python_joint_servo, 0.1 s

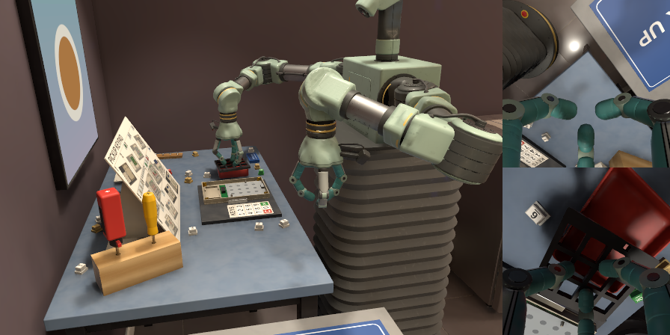R joints 92 53 -101 110 -122 97 22, 462 -280 922, 0 -1 -100, -100 -10 0, 32, tips 0 -23 145, 22 12 145, -21 12 146. L joints 83 78 -65 127 -130 134 81, 342 383 1048, 0 0 -100, 17 99 0, 22, tips 0 19 132, 16 -10 133, -16 -10 132. Torso joints 381. Base. Camera 606 1184 1446, -14 -93 -35, -99 16 -4
right.servo_j([1.602, 0.928, -1.767, 1.915, -2.128, 1.686, 0.379])
right.gripper.move(0.032)
right.move_thumb(0.000, -0.023, 0.145)
right.move_index(0.022, 0.012, 0.145)
right.move_middle(-0.021, 0.012, 0.146)
left.servo_j([1.454, 1.357, -1.131, 2.214, -2.261, 2.339, 1.407])
left.gripper.move(0.022)
left.move_thumb(0.000, 0.019, 0.132)
left.move_index(0.016, -0.010, 0.133)
left.move_middle(-0.016, -0.010, 0.132)
torso.move(0.381)
base.move(0.000, 0.000, 0.000)

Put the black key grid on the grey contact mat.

right.servo_j([1.578, 0.784, -1.723, 1.966, -2.152, 1.724, 0.598])
right.gripper.move(0.017)
right.move_thumb(0.000, -0.013, 0.141)
right.move_index(0.007, 0.004, 0.138)
right.move_middle(-0.006, 0.004, 0.138)
left.move_index(0.017, -0.010, 0.133)
left.move_middle(-0.016, -0.010, 0.133)
